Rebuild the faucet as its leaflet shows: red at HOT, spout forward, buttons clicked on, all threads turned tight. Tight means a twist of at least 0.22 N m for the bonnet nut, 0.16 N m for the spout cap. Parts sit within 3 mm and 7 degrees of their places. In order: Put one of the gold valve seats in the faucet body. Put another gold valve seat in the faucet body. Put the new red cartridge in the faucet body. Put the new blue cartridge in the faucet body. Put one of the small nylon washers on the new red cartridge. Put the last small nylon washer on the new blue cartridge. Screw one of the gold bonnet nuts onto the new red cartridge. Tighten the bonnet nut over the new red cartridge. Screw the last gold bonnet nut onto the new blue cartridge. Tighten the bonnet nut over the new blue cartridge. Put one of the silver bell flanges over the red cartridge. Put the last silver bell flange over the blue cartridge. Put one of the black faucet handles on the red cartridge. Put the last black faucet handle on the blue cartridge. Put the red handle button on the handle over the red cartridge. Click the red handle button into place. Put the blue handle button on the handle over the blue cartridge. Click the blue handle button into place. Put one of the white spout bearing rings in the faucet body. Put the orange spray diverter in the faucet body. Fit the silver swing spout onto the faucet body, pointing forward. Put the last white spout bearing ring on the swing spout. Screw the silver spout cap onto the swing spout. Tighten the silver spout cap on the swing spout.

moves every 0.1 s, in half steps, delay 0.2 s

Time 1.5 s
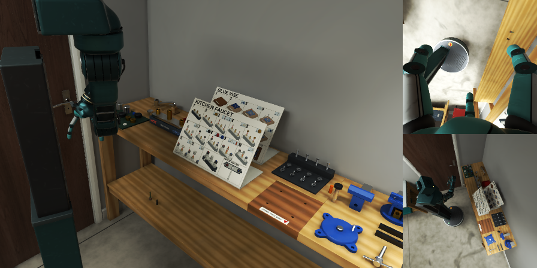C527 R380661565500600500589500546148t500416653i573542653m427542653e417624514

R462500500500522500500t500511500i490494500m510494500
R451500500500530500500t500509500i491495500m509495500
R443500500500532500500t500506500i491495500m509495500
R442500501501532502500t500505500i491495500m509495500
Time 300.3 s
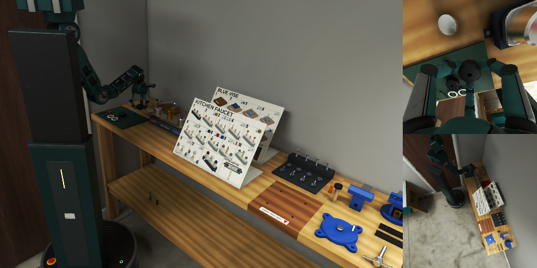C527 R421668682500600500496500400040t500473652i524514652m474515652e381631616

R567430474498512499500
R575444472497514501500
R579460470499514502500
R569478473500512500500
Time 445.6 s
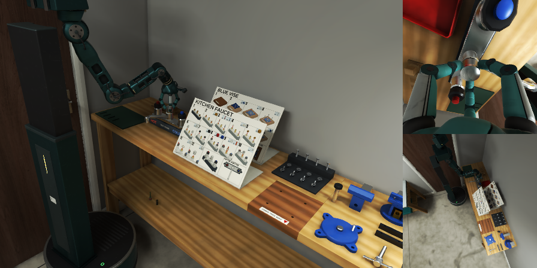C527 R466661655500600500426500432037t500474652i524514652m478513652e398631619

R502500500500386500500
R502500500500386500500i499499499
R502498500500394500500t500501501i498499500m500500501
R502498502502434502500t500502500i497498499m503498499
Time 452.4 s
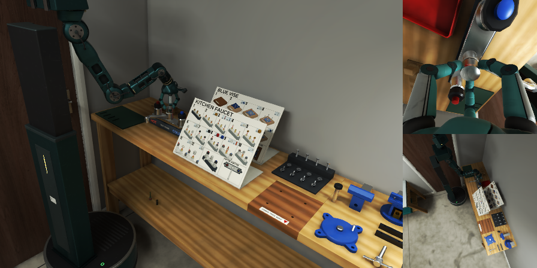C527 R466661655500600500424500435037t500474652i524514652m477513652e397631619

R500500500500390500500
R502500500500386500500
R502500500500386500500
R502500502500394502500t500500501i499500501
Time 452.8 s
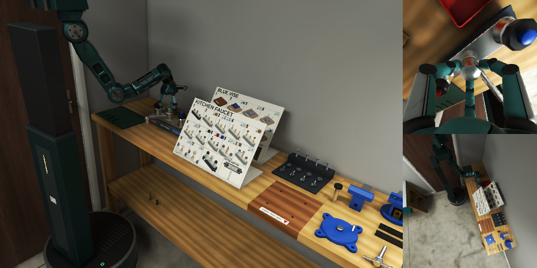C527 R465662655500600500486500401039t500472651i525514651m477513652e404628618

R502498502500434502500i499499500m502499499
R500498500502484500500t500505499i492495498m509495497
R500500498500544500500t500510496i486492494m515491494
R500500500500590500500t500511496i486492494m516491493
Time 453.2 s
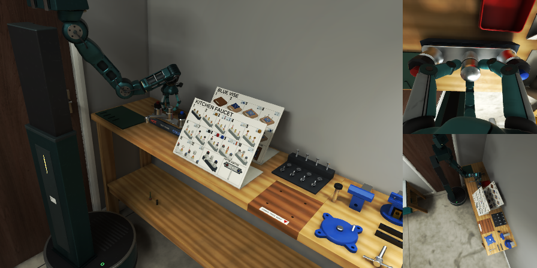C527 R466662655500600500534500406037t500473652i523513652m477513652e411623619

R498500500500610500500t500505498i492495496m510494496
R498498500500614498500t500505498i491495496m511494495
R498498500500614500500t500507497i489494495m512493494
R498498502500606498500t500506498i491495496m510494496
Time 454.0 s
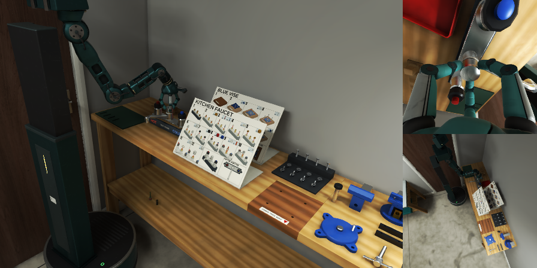C527 R466662655500600500424500435036t500474651i523513652m478513652e397631619

R500500500500390500500t500499500
R502500500500386500500
R502500500500386500500
R502498502500394500500t500500501i499499501m500500501
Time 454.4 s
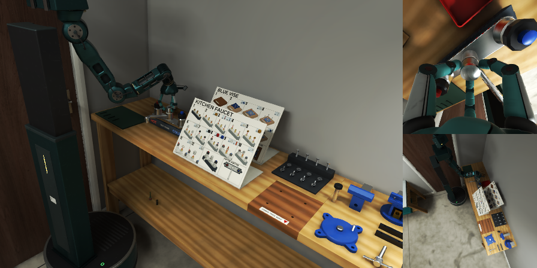C527 R465662655500600500486500401039t500472651i525514652m477513652e404628618

R502498502502434502500t500501500i497498499m503498499
R500500500502486502500t500506498i491495496m509495496
R500500498500544500500t500511496i485491493m516491493
R500500500498588500500t500510496m516491493
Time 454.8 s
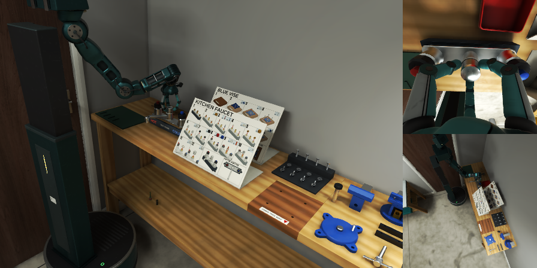C527 R466662655500600500533501406037t500474651i523513652m477513652e411623619

R498498500500610500500
R498498500500614498500
R498498500500614498500
R498498500500606498500
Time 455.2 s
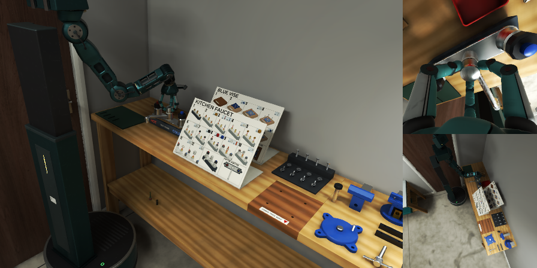C527 R466662655499600500463500407034t500475651i522513651m479512651e402629618

R500498502500568498500
R500498502500526498500
hold
hold
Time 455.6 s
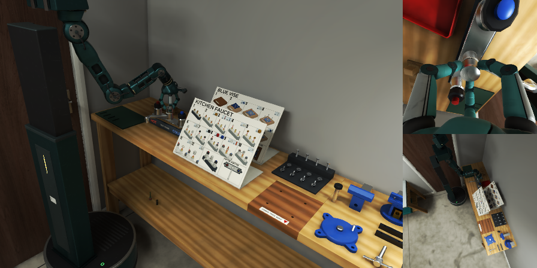C527 R466662655500600500422500437034t500475651i522513651m479512651e397631619

Rt500504498i493496497m507496497
R498498500500490500500t500499500i499500500m501500500
R498498500500452500500i501500500m499500500
R498500500498412502500t500499500i501501500m499501500
R500500498498392502500
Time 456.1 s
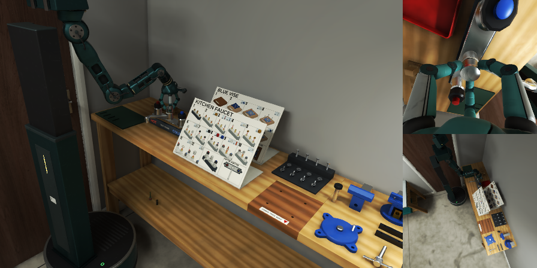C527 R466662655500600500427501432036t500474651i523514652m478513652e398631619

R502500500500386500500
R502500500502386500500
R502500500502394500500t500500502i499500501m500500501
R500498500502434500500t500499501i498499500m502499500
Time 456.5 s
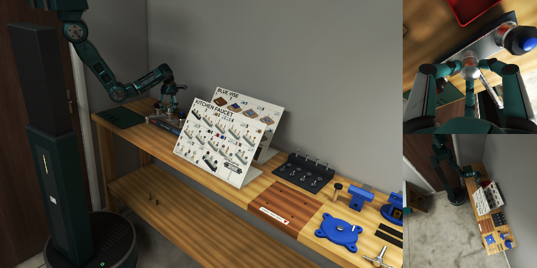C527 R466662655500600499496499400038t500473651i525514652m477513652e407626619

R500498502500484502500t500505499i492495498m509495497
R500500500500544500500t500510496i486492494m515491493
R500500500500590500500t500511495i485491493m516491492
R498500500500610500500i487492494
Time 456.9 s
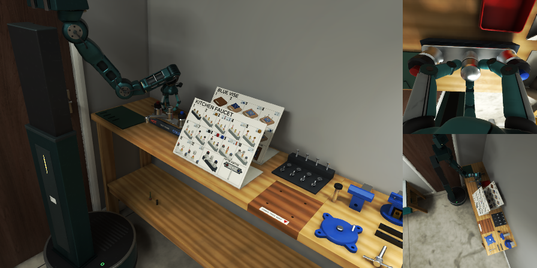C527 R466662655500600500530500405035t500474652i523513652m478513652e410625619

R498500500500614500500t500508497
R498498500500614500500
R498498500500606498500t500507498i490494496m511494495
R498498502500566498500t500502499i497498499m504498499
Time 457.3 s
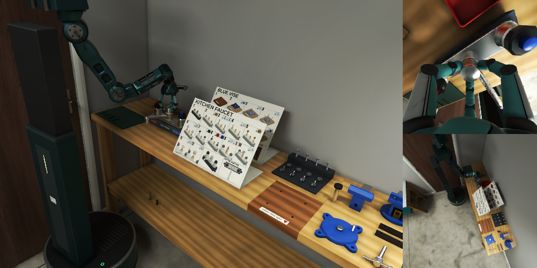C527 R466662655499600500454500411034t500475651i522513651m479512651e400630618

R498498502500516498500t500499500i501500500m499500500
R498500500498458500500m499501500
R498500500498412500500t500499500i501500500
R500500500500390500500
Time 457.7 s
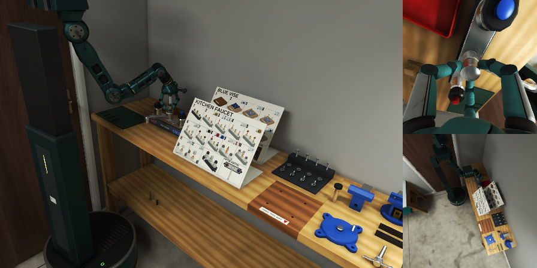C527 R466662655500600500427500432036t500474651i524514652m478513652e398631619

R502500500502386500500
R502500500500386500500i499499499
R502500500500394500500t500500501i498499500m500500501
R502498502500434502500t500501500i496498499m503498499
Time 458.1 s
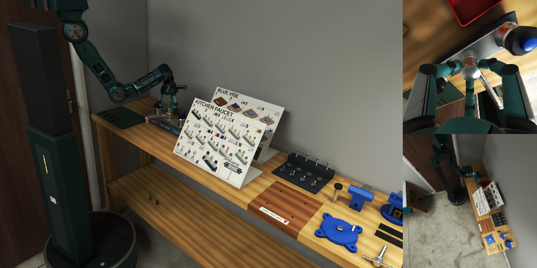C527 R466662655500600500496500400038t500473651i525514652m477513652e407626618

R500498502502486502500t500506498i491495496m509495496
R500500500500544500500t500511496i485491494m516491493
R498500500500588500500t500510496i485491493
R498498500500610500500i486492494m515491493
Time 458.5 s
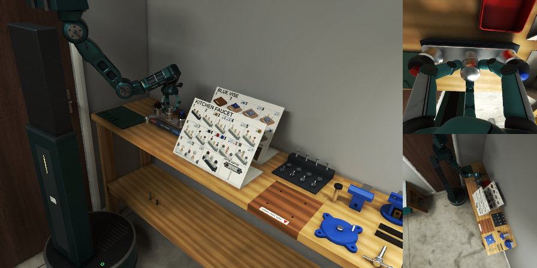C527 R466662655500600500530500404035t500475651i523513651m477513652e410625619

R498498500500614498500t500507497i488493495m513492494
R498498500500614498500t500509497i486492494m514492493
R498498500500606498500t500507497i490494495m511494495
R498498502500568498500t500502500i496498499m504498499
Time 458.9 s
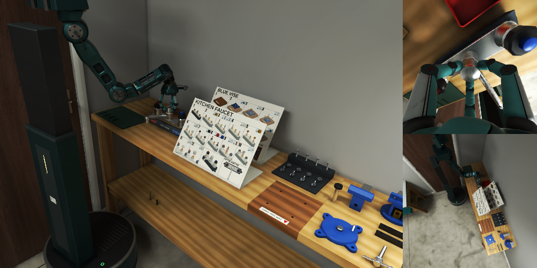C527 R466662655500600500454500411034t500475651i522513651m478513652e399630618

R498498502500518498500t500499500i501500500m499500500
R498498500500458500500m499501500
R498500500498412500500t500498500i501500500m499501500
R500500500500390500500
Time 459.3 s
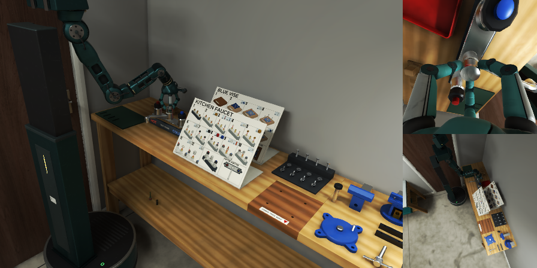C527 R466662655500600500427501432037t500474652i524514652m477513652e398631619

R502500500500386500500t500500499i500500499
R502500500500386500500
R502500502500394502500t500501501i501501501m500500501
R502498502502434502500t500501501i497498500m503498499
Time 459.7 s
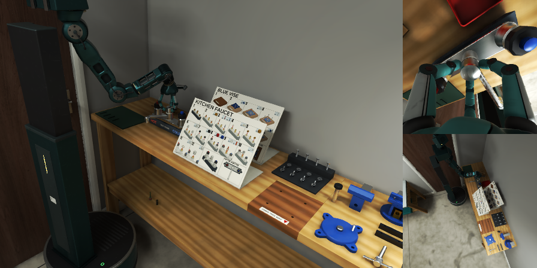C527 R466662655501600500496500400039t500472651i525514652m477514652e407626618

R500498500502484500500t500506499i491495497m510494496
R500500498500544500500t500510496i485491493m516491492
R500500500498590500500t500510496i485491493m516491492
R498500500500610500500t500505498i492495497m510494496
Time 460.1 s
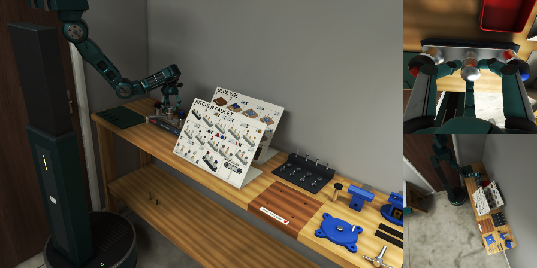C527 R466662655500600500530500405035t500475651i523513651m478513652e410625619

R498498500500614498500t500505498i491495497
R498498500500614498500t500507497i489494496m512493495
R498498500500606498500t500506498i491495497m510494496
R498498502500566498500t500502500i497498499m503498499
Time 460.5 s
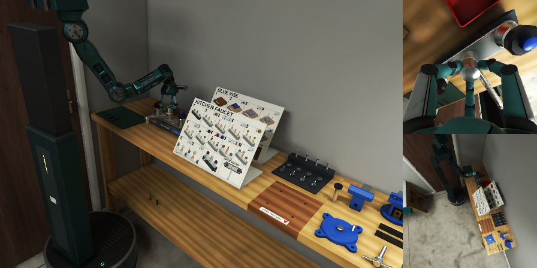C527 R466662655500600500453500412034t500475651i523513651m478513652e399630618

R500498502500516500500t500499500i501500500m499500500
R498500500500456500500t500499500i501501500m499501500
R498500500498412500500t500498500
R500500500500390500500
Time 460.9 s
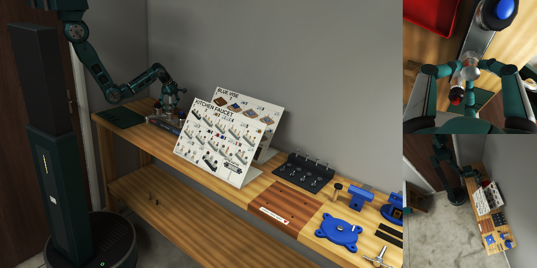C527 R466662655500600500427500432037t500473652i524514652m477513652e398631619

R502500500500386500500
R502500500500386500500i499500499m499500500
R502500502500394500500t500501501i501501501m500500501
R502498502502434502500t500502500i497498499m503498499
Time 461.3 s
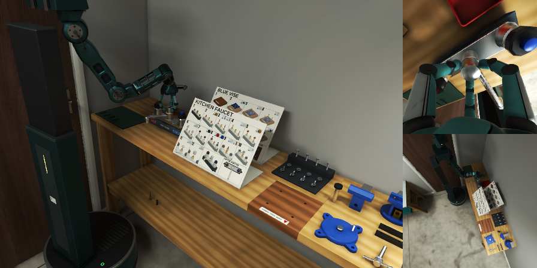C527 R465662655500600500496500400039t500472652i525514652m477513652e407626618

R500498500502484502500t500507498i491495497m510494496
R500500498500544500500t500511495i484491493m516491492
R500500498498590500500t500508497i487493495m514492494
R500500500500612500500t500505498i490494497m511494496
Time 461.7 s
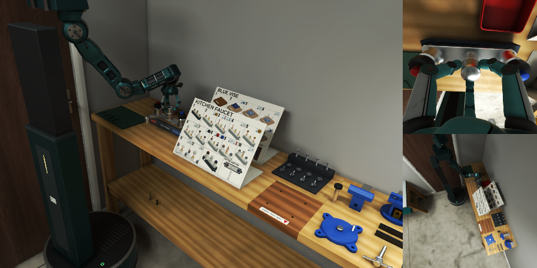C527 R466662655500600500530501405036t500475651i524514652m477513652e410625619

R498498500500614498500t500506498i489494496m512493495
R498498500500614498500t500508497i487493495m514492494
R498500500500606500500t500507497i489494495m511494495
R500500500500568498500t500502499i496498499m503498499
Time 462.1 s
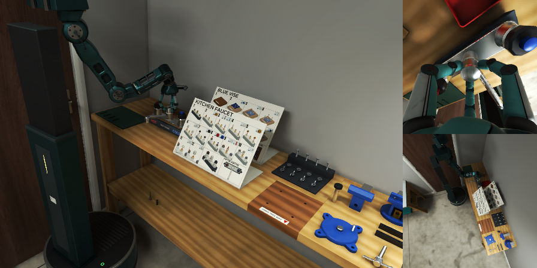C527 R466662655500600500454500411035t500475651i523513652m478513652e399630618

R500498500500516498500t500500499i501500500m499501500
R498500500500458500500t500499500i501501500m498501500
R498500500500412500500t500499500i501501500m498501500
R500500500500390500500
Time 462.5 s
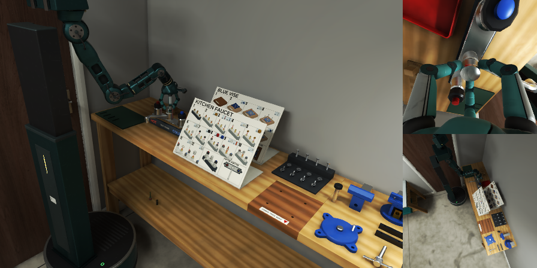C527 R466662655500600500427500432037t500473651i524514652m477513652e398631619

R502500500500386500500
R502500500500386500500
R502498500500396500500t500500501i498499500m501499500
R502498500500434500500t500501500i497498499m503498499
